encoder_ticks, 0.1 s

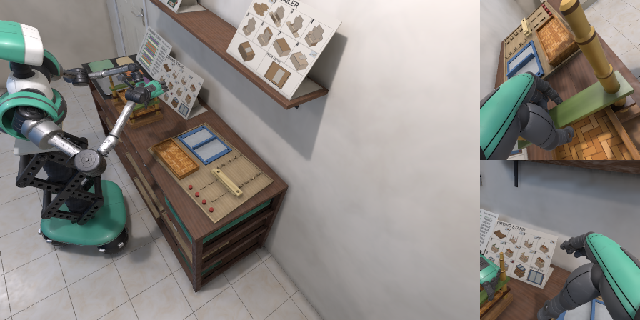R joints 64 51 -45 110 -100 47 -150, 530 -55 393, 10 64 -77, 84 36 41, 96, tips 15 -12 123, 21 106 124, 4 106 125, -13 107 122, -28 104 102. L joints 36 39 -23 93 76 -85 -48, 495 199 144, -3 0 -100, -31 95 0, 26, tips 15 -19 124, 15 -74 125, 7 -45 63, -10 -43 56, -22 -42 51. Torso joints 299. Base. Camera 374 -1277 1191, 36 59 -72, 91 -40 12
2771,2627,1541,3305,912,2578,344,96,15,-12,123,21,106,124,4,106,125,-13,107,122,-28,104,102,2458,2490,1787,3104,2914,1081,1507,26,15,-19,124,15,-74,125,7,-45,63,-10,-43,56,-22,-42,51,299,0,0,2048

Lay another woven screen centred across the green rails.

2771,2626,1541,3305,913,2579,345,96,15,-12,123,21,106,124,4,106,125,-13,107,122,-28,104,102,2459,2490,1787,3104,2915,1080,1507,26,15,-19,124,15,-75,125,7,-43,71,-10,-41,61,-22,-40,55,299,0,0,2048
